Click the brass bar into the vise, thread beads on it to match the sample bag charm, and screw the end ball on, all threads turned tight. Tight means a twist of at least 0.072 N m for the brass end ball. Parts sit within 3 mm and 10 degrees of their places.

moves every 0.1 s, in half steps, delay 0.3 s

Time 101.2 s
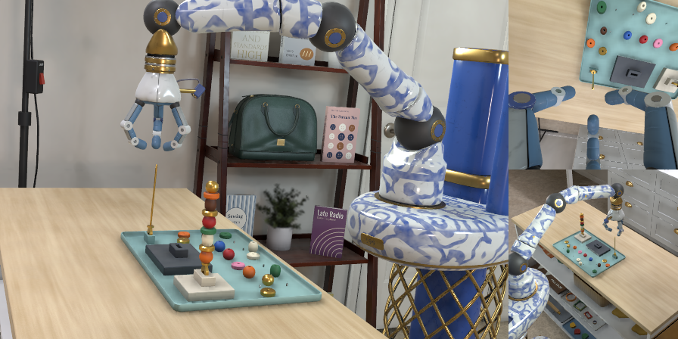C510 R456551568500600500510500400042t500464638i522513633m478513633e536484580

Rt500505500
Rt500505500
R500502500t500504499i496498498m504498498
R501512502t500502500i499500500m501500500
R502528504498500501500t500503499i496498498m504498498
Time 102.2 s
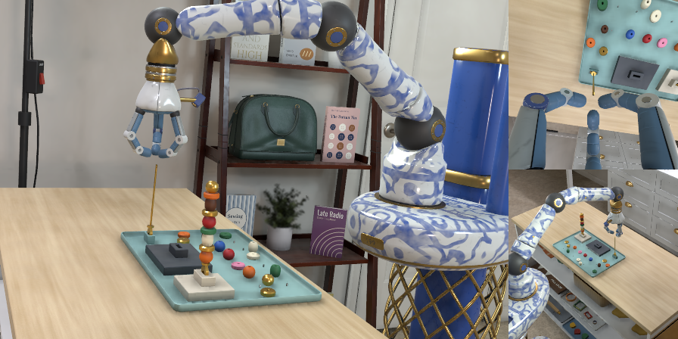C510 R456557569500600499510499400019t500481632i514508632m486508632e537484579

R502548499
R500528500
R500514500
R500506500
hold
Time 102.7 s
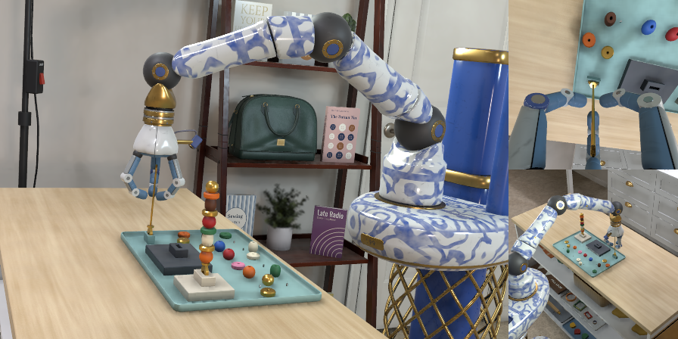C510 R456577568498600498510498401022t500481632i516509632m484509632e535490576

hold
hold
R500498500t500505500i496498500m504498500
hold
Rt500505500i496498500m504498500
Rt500504500i496497500m504497500
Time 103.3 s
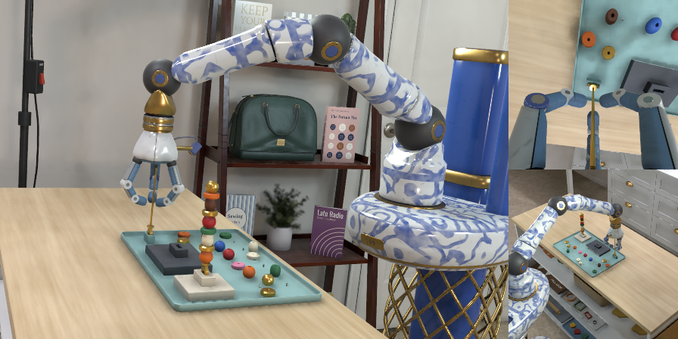C510 R456579568498600498510498401021t500481632i516509632m484509632e534491576

Rt500504500i496497500m504497500
Rt500504500i496497500m504497500
Rt500504500i495498500m505498500
Rt500504500i495498500m505498500
Rt500499500i500500499m505498500
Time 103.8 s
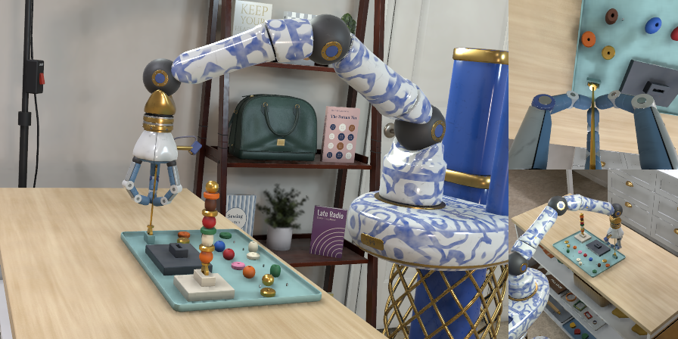C510 R456579568498600498510498401007t500489632i510506633m490506633e534491576

Rt500501499i498498498m501499498
Rt500503497i496496496m503498496
Ri496497497m501499497
R500494500
R500484500
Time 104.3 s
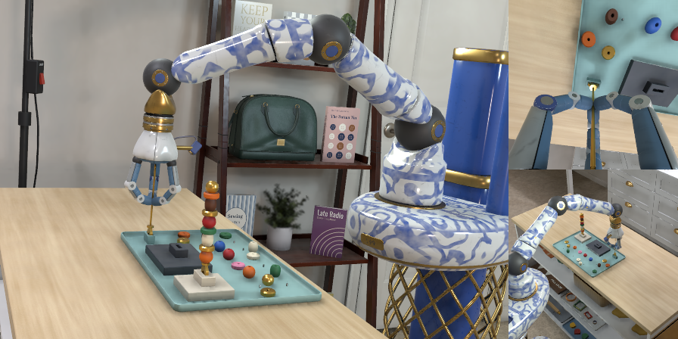C510 R456579568498600498510498401001t500490633i508505633m494503633e534491576

R502464499t500503499i497497498m502499499
R504440496
R517436476502500499500
R536454443
R549474419504500498500
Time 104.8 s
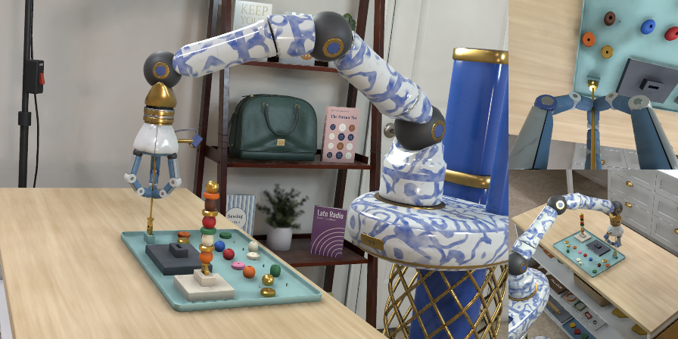C510 R456574568498600498510498401000t500491632i507505632m494504632e535489577

R555490409e540496455
R551498416
R543502429501500497500
R530500449
R519502466
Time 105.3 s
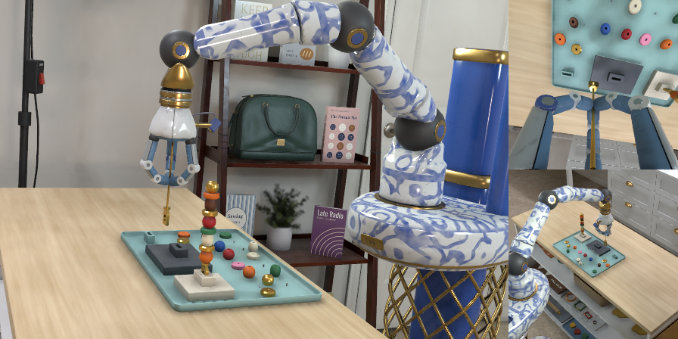C510 R467565550499600500510500401000t500491632i507505633m494504632e544484570

R512500483
R505500493
hold
R500500500
hold
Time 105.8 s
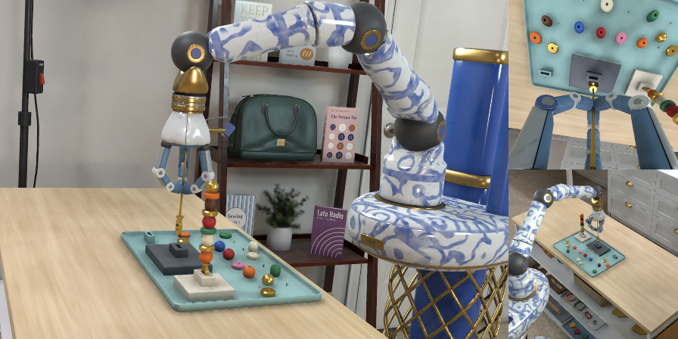C510 R474565540500600500510500400000t500491632i507505633m494504632e549484565

hold
hold
R501510502502502499500
R503522505503502496500
R502526504501502497500
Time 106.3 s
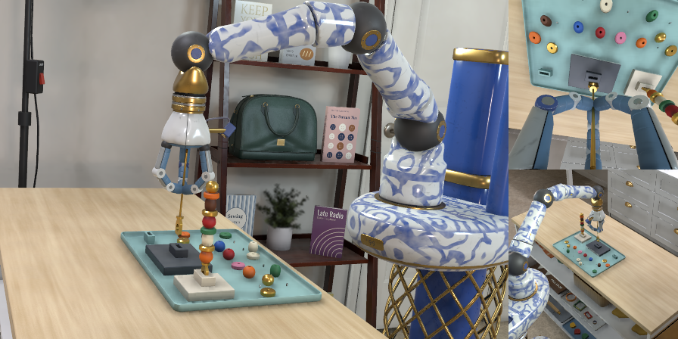C510 R474566540500600500510500401000t500491632i507505633m494504632e549484565

R499522503t500503497i497496497m501499499
R498518501
R500514500
R501510502
R501508502
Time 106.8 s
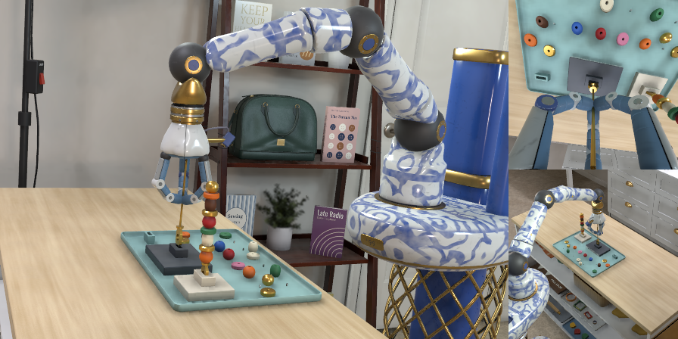C510 R474571541502600501509501400000t500492632i507504632m494504632e548486565

hold
hold
hold
R500508500
R500516500
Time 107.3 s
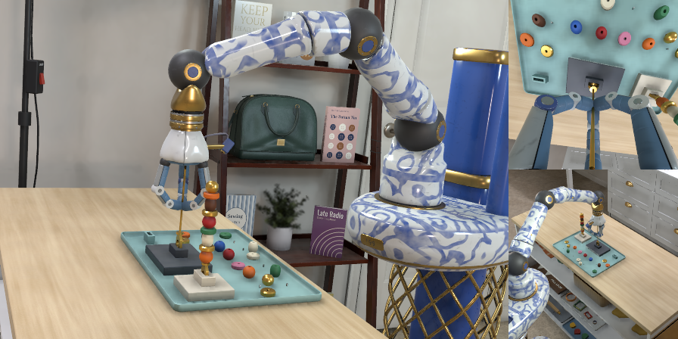C510 R474573541502600501509501400000t500491632i507504632m494504632e547487564

R500518500
R500518500
R500518500
R500518500t500504498i497496497m501499500
R500516500i496496497m502499500
R500520500m502498500
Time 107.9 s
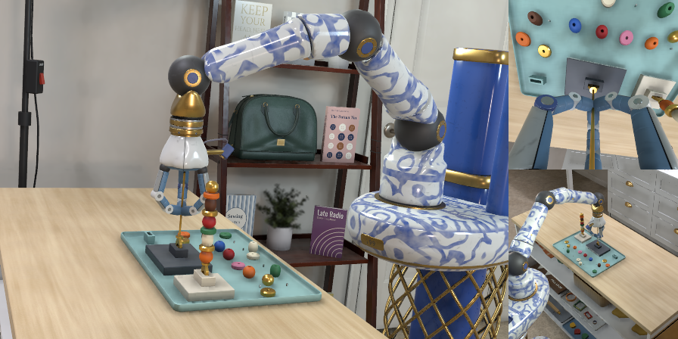C510 R474576541502600501508501400000t500492631i507504632m494504631e546488564

R500524500
R500528500i495497497m504498497
R501530502
R501532502e496516488
hold
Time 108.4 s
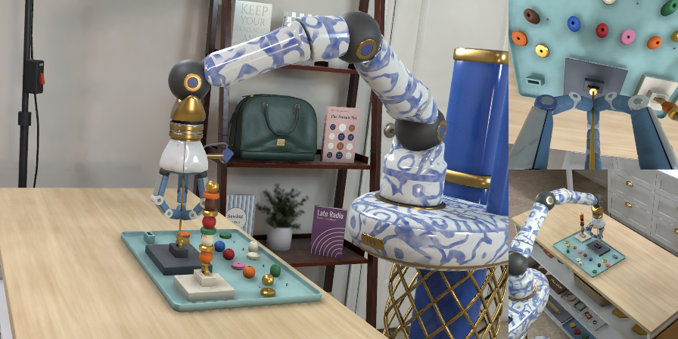C510 R474578540501600501509500400000t500492631i507504632m494503631e546489564

R500532500
hold
hold
R500524500
R500514500
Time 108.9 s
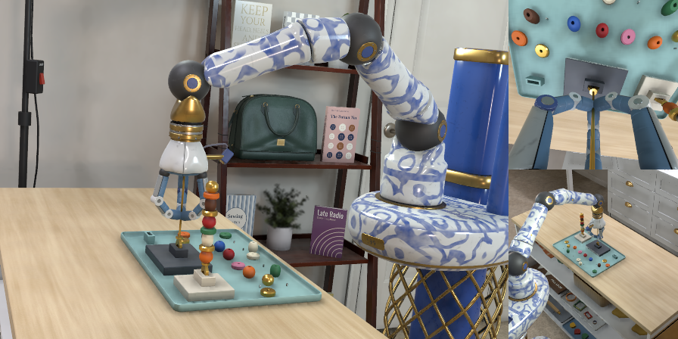C510 R474578540501600501508501400000t500492631i507504632m494504631e546490563

R500504500
R501496502
R500490500
R500486500
R500484500500500500500
R500486500
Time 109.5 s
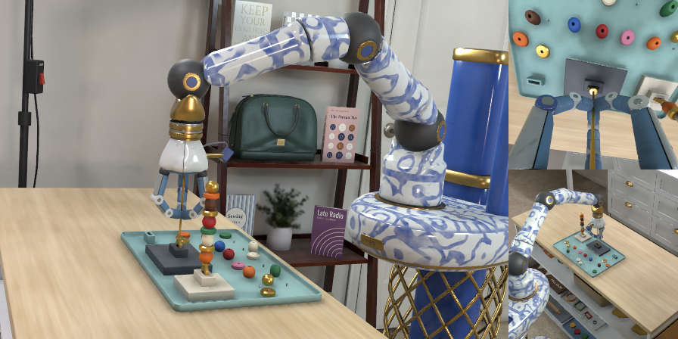C510 R474577541502600501508501400000t500492632i507504632m494504631e547489563

R500490500
hold
hold
hold
hold
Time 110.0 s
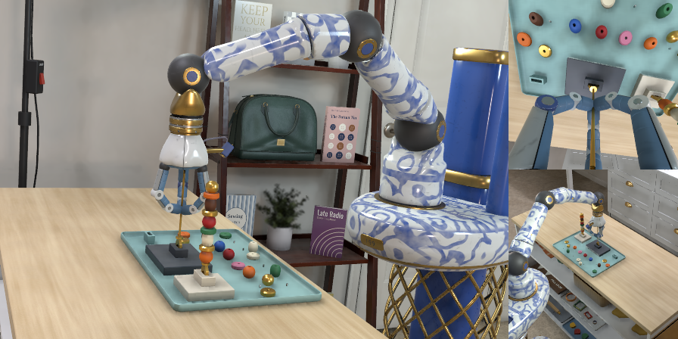C510 R474575540502600501508501400000t500492632i507504633m494504631e547488563

R501496502t500502499i497498498m502498499
R501492502t500499500i499500500m501500500
R500480500i501500500m499500500
R500464500t500498499i502501499m499501499
R501436502500496500500t500498499i502501499m498501499
R504414500500492500500t500497500i503502500m497502500
R520416495500486500500t500492500i507504500m492504500
R540436486500482500500t500490501i510505500m490506501
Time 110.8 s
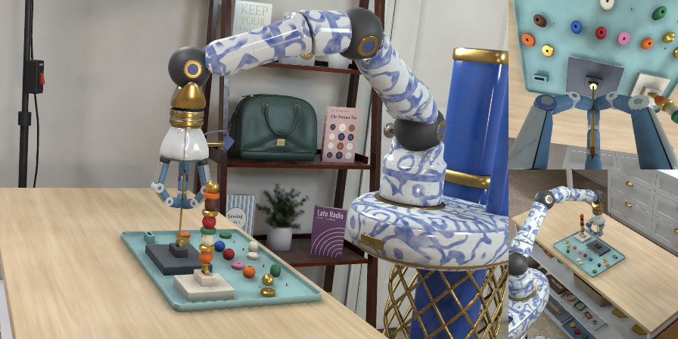C510 R474571540502600501509501400003t500490632i508505633m493504632e548487564

R563488477500482500500m491505501e553464493
R578538472500482500500t500495500i505503500
R585562468500480500500t500498500
R584566471500480500500
R579574474500480500500
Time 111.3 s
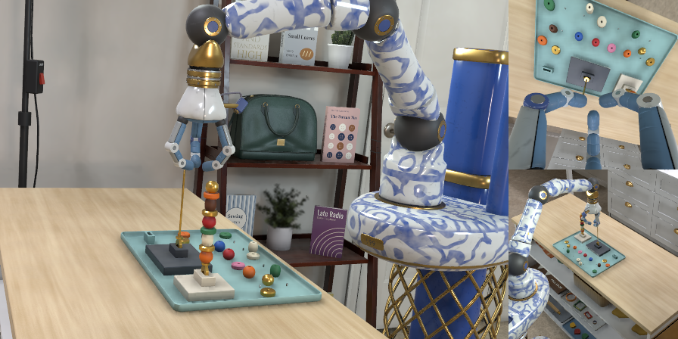C510 R482555538501600501521501402023t500480633i517510632m484510632e556477567

R567584477500482500500
R547586483498484501500e512514476
R530580489498488501500
R515560495500494500500
R504538500500498500500
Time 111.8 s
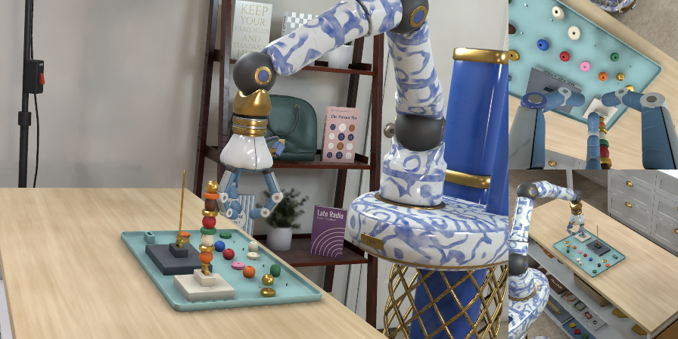C510 R503574530500600501538501408028t500478633i519511633m481511633e567473563

R500516500
hold
hold
hold
hold
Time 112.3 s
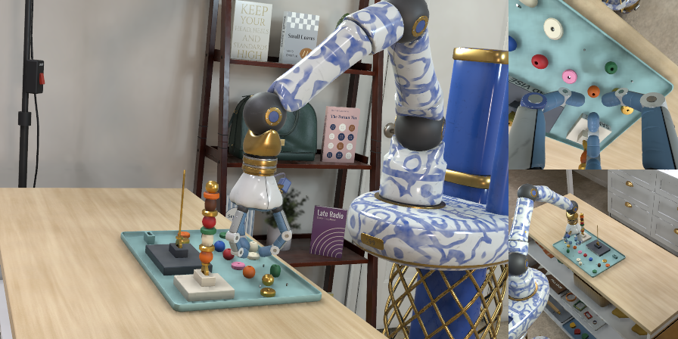C510 R507588529500600500544500410028t500478633i519511633m481511633e566478559

R501512502
R503526501
R503536501
R502538499
R500530500
R498518501
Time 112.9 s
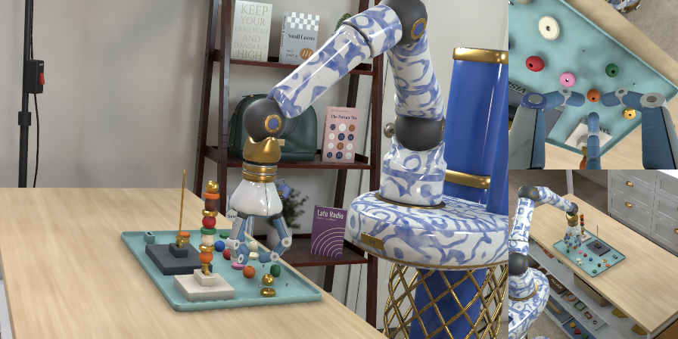C510 R507592529500600500543500410028t500478633i519511633m481511633e565479558

hold
R500502500
hold
hold
Rt500504500i498499500m503498500
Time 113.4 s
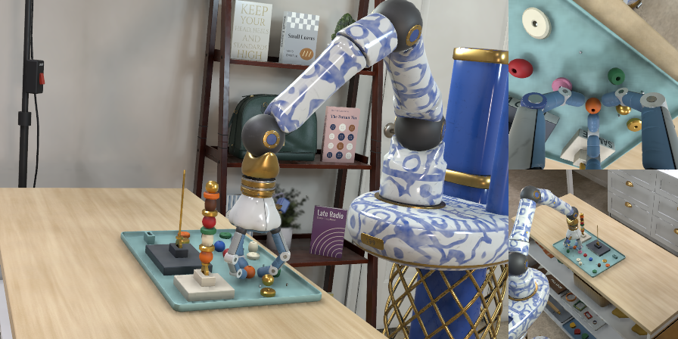C510 R507598529500600500543500410028t500478633i519511633m481511633e563482557

Rt500506500i496497500m504497500
Rm504497500
Rt500504500i496497500m505497500
Rt500499500i496498500m505497500
Rt500500499i498499499m502499499
Rt500503497i495498496m505497496
Rt500507496i492496494m508496493
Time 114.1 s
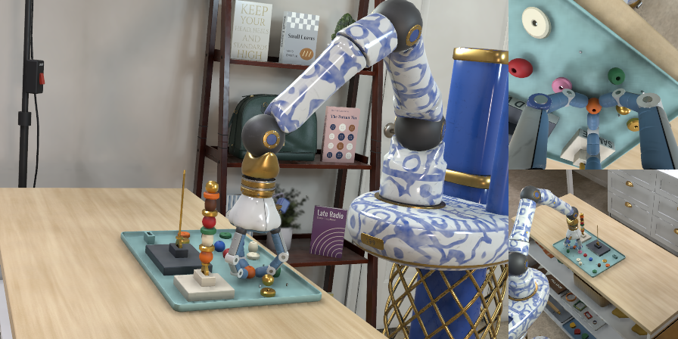C510 R507597529500600500543500410019t500483633i516509633m485509633e563482557

R500498500t500507496i491496494m509495493
R500492500i492496495m508496494
R500480500t500505497
R501456502500502500500i492495495
R501432502500508500500e525470514
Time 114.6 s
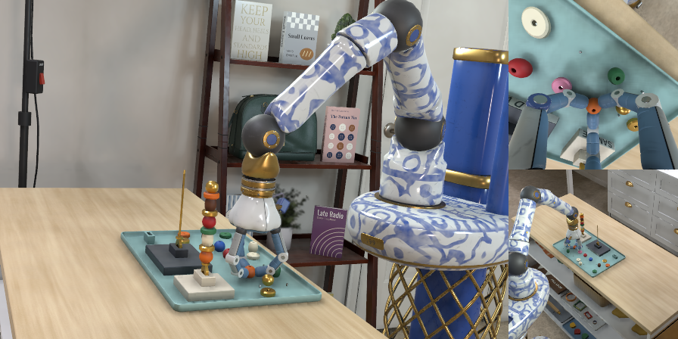C510 R507597529500600500543500410016t500484632i515508632m486507632e563482557

R496412502500516500500e530466519
R492398502500522500500e528466524
R481394507500528500500
R465398511500532500500
R446410518502532499500
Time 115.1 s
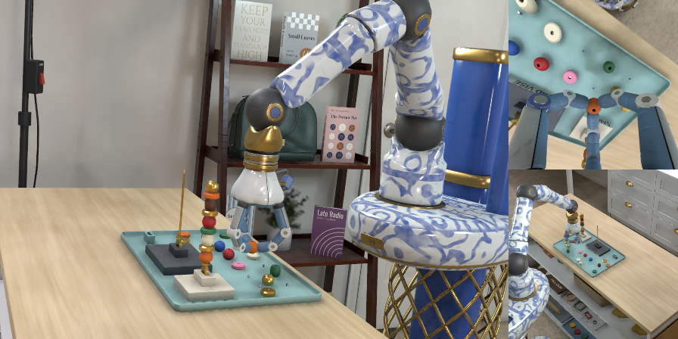C510 R507584529499600500538500408016t500484632i515508632m486507632e568475560

R431422524501534497500
R420434527499532498500
R412446531500530500500
R414460530500526500500
R423476525500520500500
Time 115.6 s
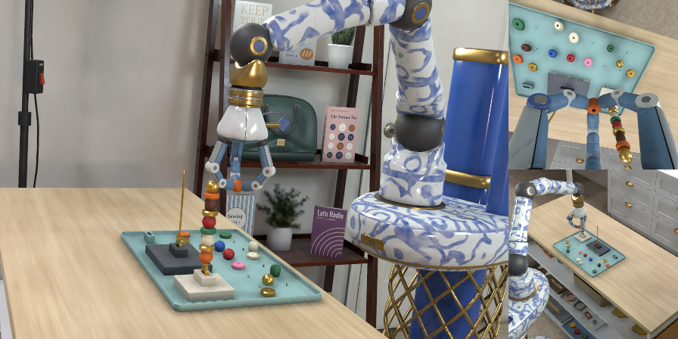C510 R496558533500600500511500401016t500484632i515508632m486507632e567471566

R443488520500512500500
R464496514
R483500506
hold
hold
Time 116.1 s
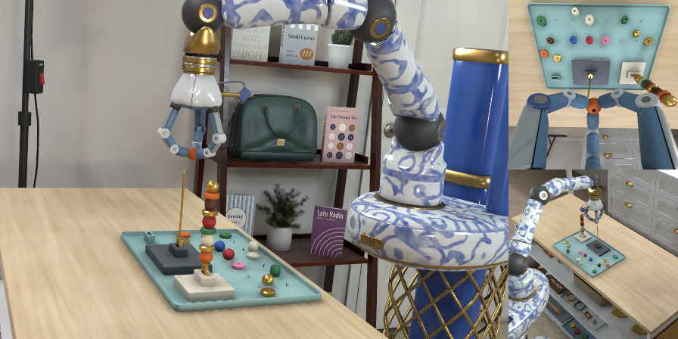C510 R476548540501600500490500400016t500484632i515508632m486507632e552479567

hold
hold
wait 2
R500512500e504504491
R498524501
R497528499
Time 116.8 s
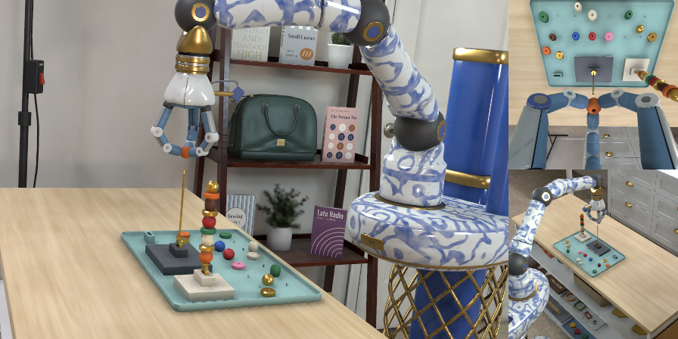C510 R474548541500600500490500401016t500484632i515508632m486507632e550480568

R498526501
R500524500
R500528500i492494494m508496495
R500548500
R500570500
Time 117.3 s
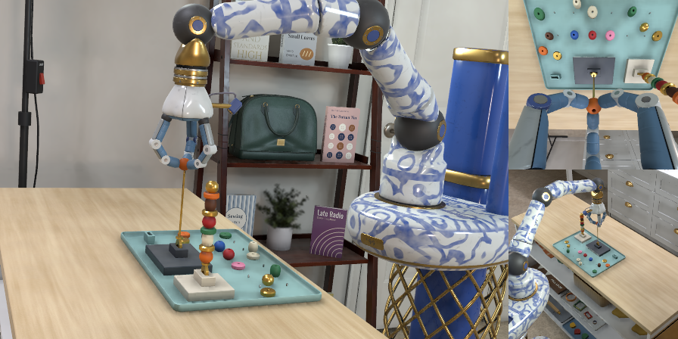C510 R474555541501600500490500401016t500484632i515508632m486507632e550482566

R499578498
R500570500
R500550500
R498530501
R500512500
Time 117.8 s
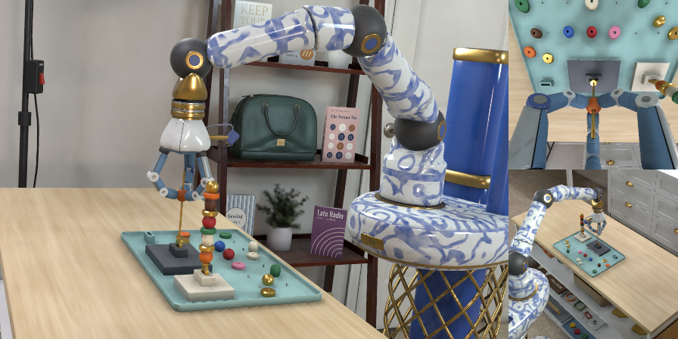C510 R474570540501600500490500401016t500484632i515507632m487507632e549486564

R500504500
hold
hold
R500498500t500503499i496498497m503498498
R500494500t500500499i499500500m501500500
R500482500t500499500i501500500m499500500e507498496
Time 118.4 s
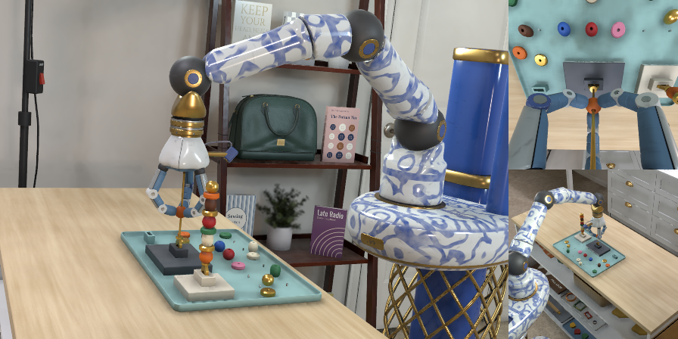C510 R474576540500600500490500401016t500484632i515507632m487507632e548488563

R500464500t500498500i501500500m499501500
R500436500500492500500t500498500i502501500m498501500
R500410500500484500500t500497500i502501500m498502500
R500394500500476500500t500495500i504503500m495503500
R501396506500470500500t500496500i503503500
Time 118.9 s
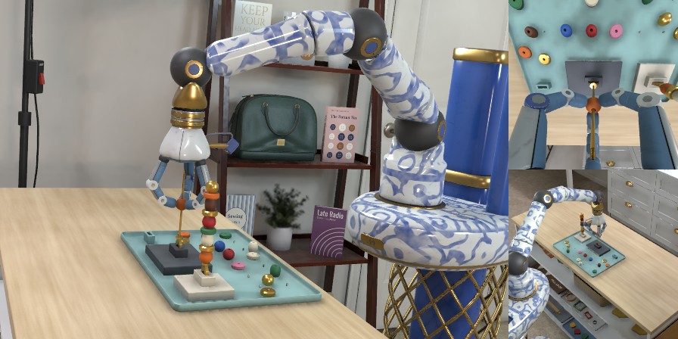C510 R474571540500600500490500400020t500482632i517508632m485508632e549487563

R499430534500466500500m496502500
R500476563500464500500i501502500
R499522583502464499500m499501500e507474528
R500552588502464499500e501482524
R499572583500464500500e491490522
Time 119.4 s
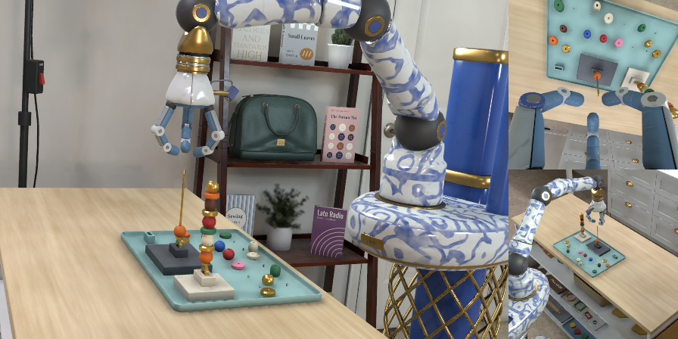C510 R474548545499600500517500401030t500477632i520511632m480511632e551478570

R499582574500464500500
R499594556502466499500
R499602538502468499500
R500598522500472500500
R500586509501478502500
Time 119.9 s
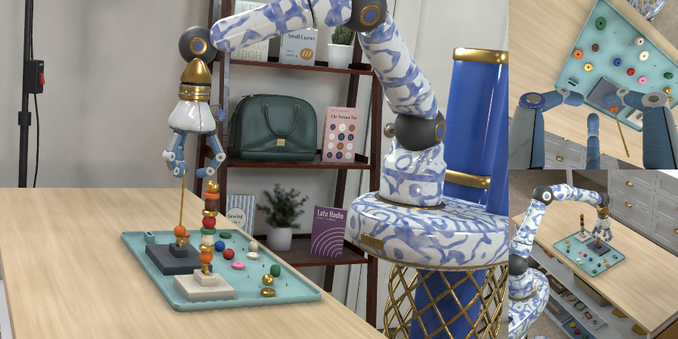C510 R473565566500600500548500412031t500476632i520512632m480512632e550474577

R501562502501488502500
R500538500e490516489
R501518502
hold
hold
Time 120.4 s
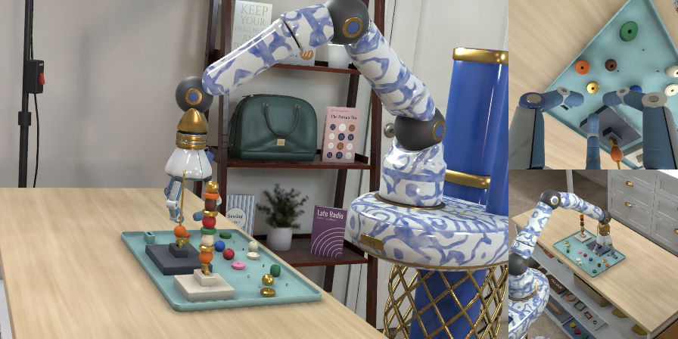C510 R473587571500600500564500423031t500476632i521512632m480512632e542480577

hold
hold
R499510498
R499524498
R500536500
R501540502
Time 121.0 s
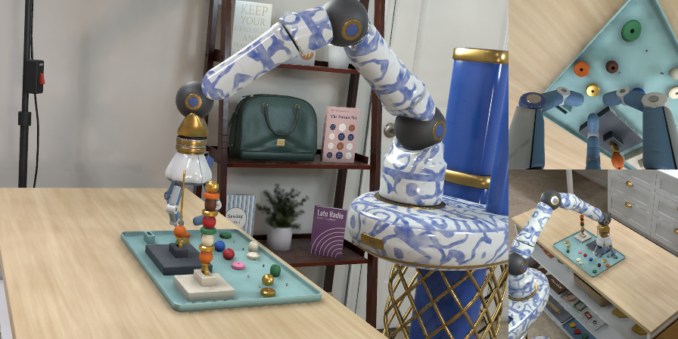C510 R473589571499600500564501423031t500476632i521512632m480512632e542481576

R501532502
R500518500
hold
hold
hold
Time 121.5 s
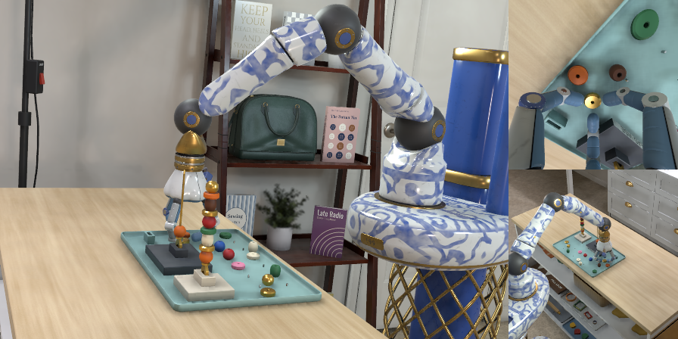C510 R473597571500600500564500423031t500476632i521512632m480512632e539485575

Rt500505500i496498500m504498500
hold
Ri496498500m504498500
Rt500503500i496498500m504498500
Rt500503500i496498500m504497500
Ri496498500m504497500
Rt500499500i499499500m501499500
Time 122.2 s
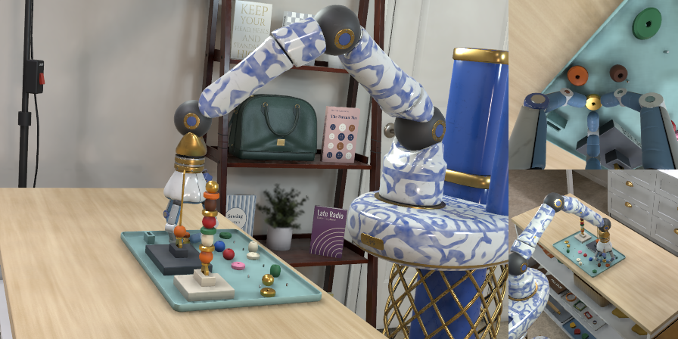C510 R473598571500600500564500423023t500481632i517510632m483510632e538486575

Rt500502498i496497497m504498497
R500498500i495497496m505497496
R500490500
R500470500500502500500t500504498
R500446500500506500500i494497496m506497496
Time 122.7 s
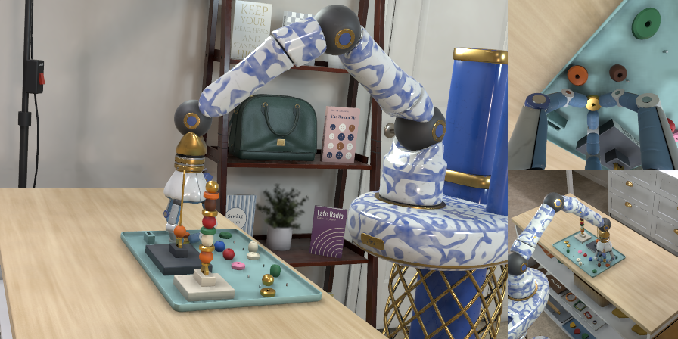C510 R473598571500600500564500423020t500482633i515509633m485508633e538486575

R500424500500514500500t500505497m507497496e527468504
R500408500500524500500i493496496m508496495e533464503
R500400500500532500500t500506496i492496495e533466503
R502404499499536498500i491495494m509496494e530470505
R500408491499536498500e526476503
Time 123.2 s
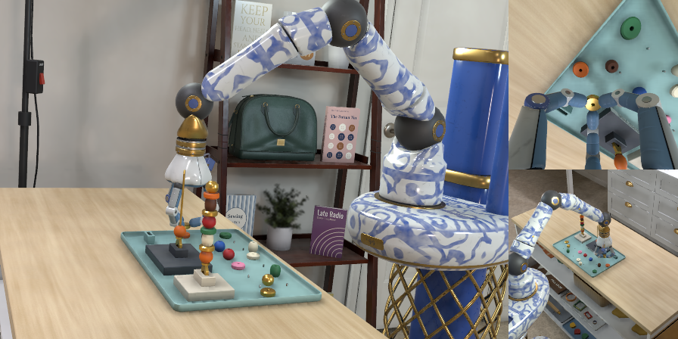C510 R473587571499600500560501420019t500481633i515508632m485508633e542481576

R500414482500536500500e521482498
R501420466500536500500e519490493
R502432450500536500500
R500444433500536500500
R501456419499536498500
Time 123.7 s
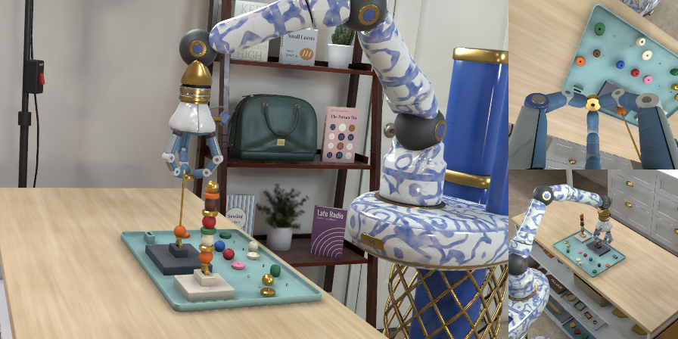C510 R473562569499600500531500405019t500481632i515509632m485508633e551473577

R500466412499534498500
R501474417500528500500
R501488435500520500500
R503504461498510501500
R500510482
